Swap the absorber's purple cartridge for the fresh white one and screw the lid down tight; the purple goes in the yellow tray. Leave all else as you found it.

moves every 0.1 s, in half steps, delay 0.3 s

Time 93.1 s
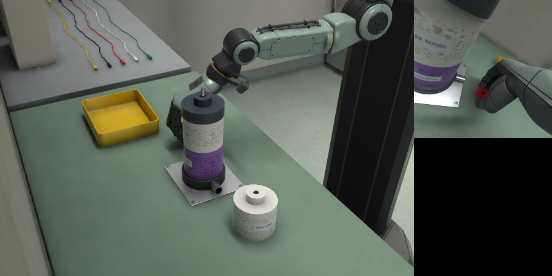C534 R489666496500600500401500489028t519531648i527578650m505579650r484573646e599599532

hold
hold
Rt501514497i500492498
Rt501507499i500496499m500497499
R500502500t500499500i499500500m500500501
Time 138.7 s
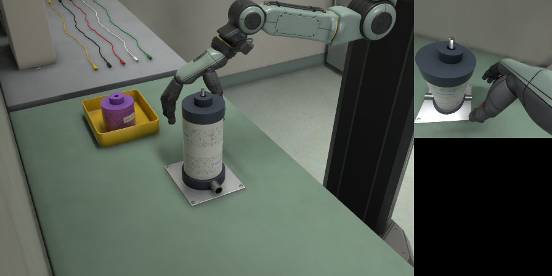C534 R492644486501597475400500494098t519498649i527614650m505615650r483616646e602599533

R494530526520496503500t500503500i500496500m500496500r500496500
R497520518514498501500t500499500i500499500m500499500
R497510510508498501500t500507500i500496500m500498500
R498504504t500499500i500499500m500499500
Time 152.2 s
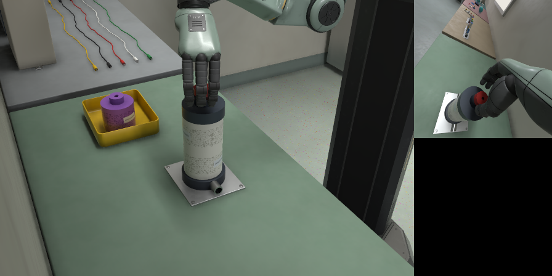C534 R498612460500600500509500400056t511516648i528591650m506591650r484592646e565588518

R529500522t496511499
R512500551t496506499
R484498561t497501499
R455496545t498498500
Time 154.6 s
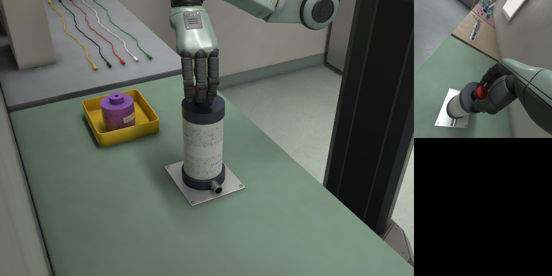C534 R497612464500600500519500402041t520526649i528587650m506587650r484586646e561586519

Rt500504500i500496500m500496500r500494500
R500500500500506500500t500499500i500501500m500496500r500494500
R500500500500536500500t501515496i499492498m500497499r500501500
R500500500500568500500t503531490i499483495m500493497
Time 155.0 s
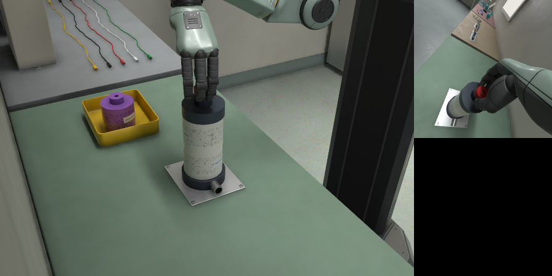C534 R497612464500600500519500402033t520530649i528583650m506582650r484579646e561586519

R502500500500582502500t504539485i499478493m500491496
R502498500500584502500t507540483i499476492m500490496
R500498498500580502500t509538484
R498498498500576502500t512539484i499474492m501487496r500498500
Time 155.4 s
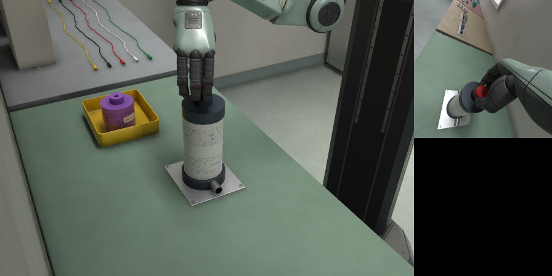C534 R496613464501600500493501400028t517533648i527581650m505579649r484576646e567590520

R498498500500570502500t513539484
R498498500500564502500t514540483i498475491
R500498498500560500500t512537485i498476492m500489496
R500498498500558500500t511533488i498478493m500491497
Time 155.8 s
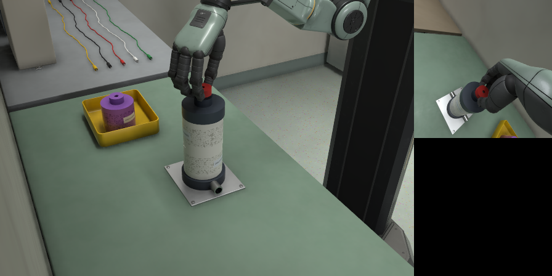C534 R497613464501600500437500423025t513535647i528580650m505580649r484577646e581595522

R500498500502556500500t511535487i498477492m500490496
R500498500502556500500t511539484i498475491m500489496
R498498500500558500500t512540482i498474490
R498498500500558500500t512540483
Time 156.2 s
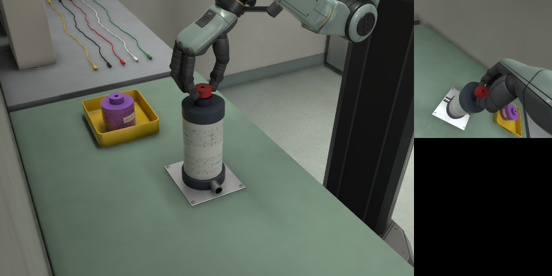C534 R497613464500600499411500455026t516535648i529581650m505579649r484575646e586596521

R498498500502558500500
R498498502502558500500
R498498502500548500500t515541483
R500498504500534498500
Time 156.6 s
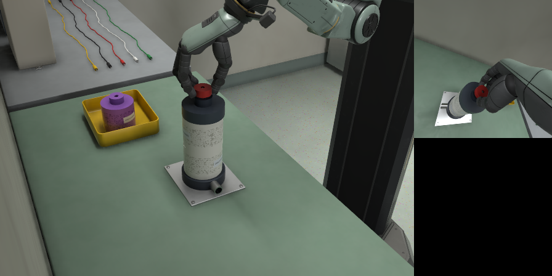C534 R497613464500600499400500502025t516535648i529580650m504578649r484575646e586595516

R500500502500492500500t518541482i497475491m501488495
hold
hold
hold
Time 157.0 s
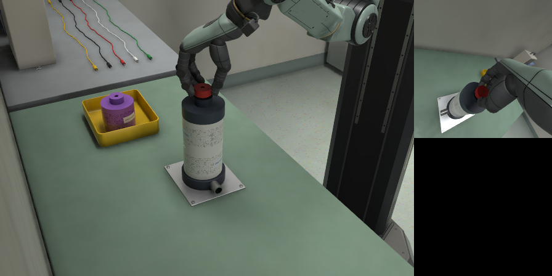C534 R497613463499600500406500533025t513535648i529579650m504579650r484575646e583593510

Rt517541482
R500498502500506500500
R500498502500518500500
R498500500500530500500
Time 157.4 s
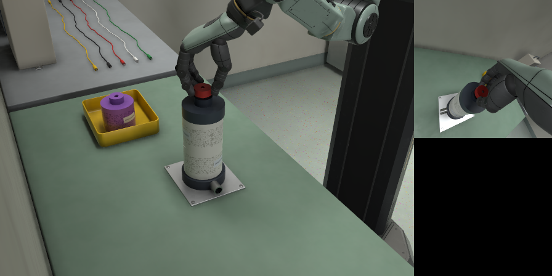C534 R497613463499600500404499527025t515535648i528580650m504578649r484575646e584594512

R500500500500536500500
R500498502500534500500t519541482
R500498502500522498500
hold
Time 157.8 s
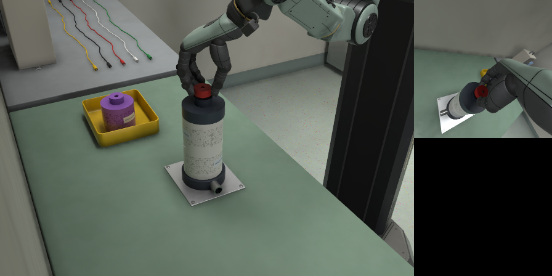C534 R497613463499600500407499537025t515535648i528580650m505578649r484575646e583593510

hold
Rt521541481i498473490
Rt519540484i498474491m501489496
R500500500t510520494i498487496m500495498
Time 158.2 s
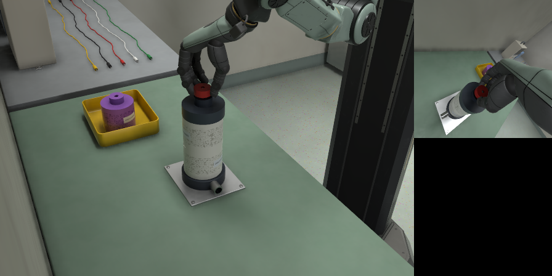C534 R497613463499600500414499550025t515535648i528580650m505579649r484575646e581592507

Rt499500500i499500500m499500500
R500502500t500499500i500501500m500501500r500501500
hold
Rt502500500i500501500m500501500r500502500
Rt501499500i500501500m500502500r500502500
R500492500502500500500t502495500i499505500m500506500r500506500
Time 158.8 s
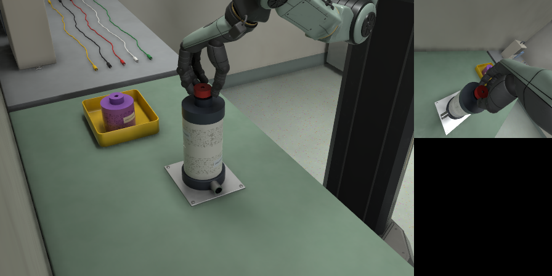C534 R497613463499600500414499551029t513533648i528582650m504580650r484575646e581592507

R500476500502498502500t504489500i499509499m500508500r500512500
R506454502504492506500t504488500i499511499m500510500r500513500
R515438509505484510500t503489500i499510500m500511500r500513500
R529434516507478515500t502491500i499510500m501511500r500511500
R538440525509476517500t501490500i500510500m501511500r500511500
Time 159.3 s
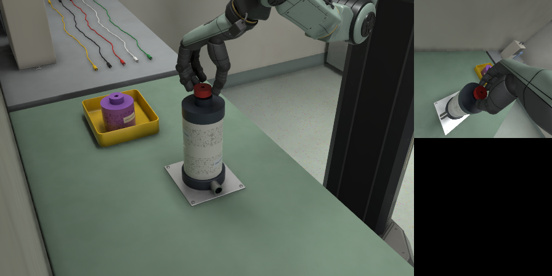C534 R497610464499600500414499551040t516528648i528587650m505586650r484583646e580591506

R544454529509474517500t501489501i500510500m500511500r500511500
R546466529507474517500t500489500i500511500m500511500r500511500
R540476527505478514500t500491500i500509500m500509500r500509500
R531484520503484510500i500504500m500504500
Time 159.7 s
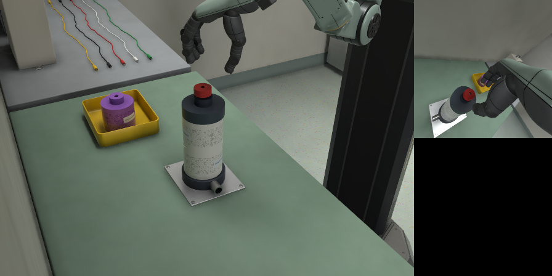C534 R501598466489599504409489539063t519516648i527599650m505598650r484597646e585593509

R519492513502492506500
Ri500498500
R502502500
R500500500500498500500i500499500
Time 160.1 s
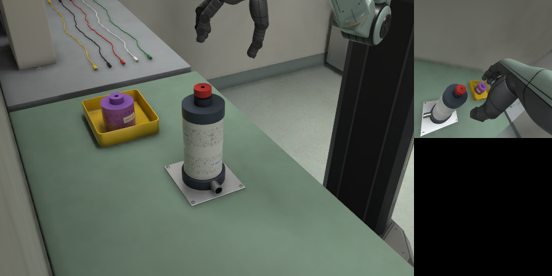C534 R510591472477597505405476522089t519503648i527612650m505611650r483610646e595597519

hold
hold
hold
hold
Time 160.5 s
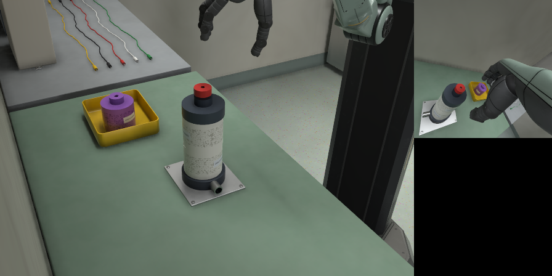C534 R511590473475597505405474519090t519502648i527611650m505611650r483611646e597598520

hold
hold
hold
hold
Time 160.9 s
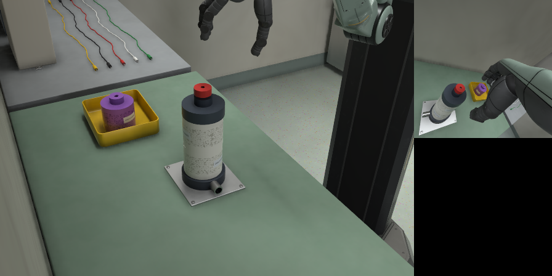C534 R511590473475597505405474519090t519502648i527611650m505611650r483611646e597598521

hold
hold
hold
hold
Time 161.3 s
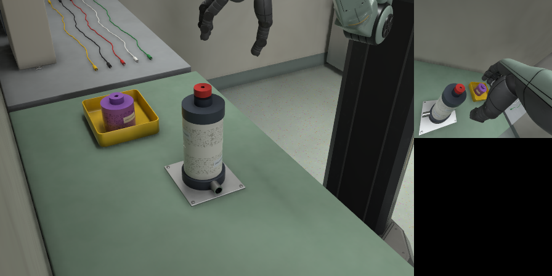C534 R511590473475597505405474519090t519502648i527611650m505611650r483611646e597598521

hold
hold
hold
hold
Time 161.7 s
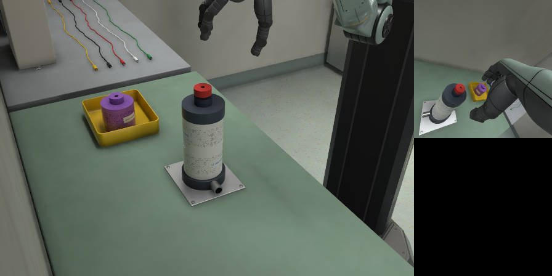C534 R511590473475597505405474519090t519502648i527611650m505611650r483611646e597598521

done
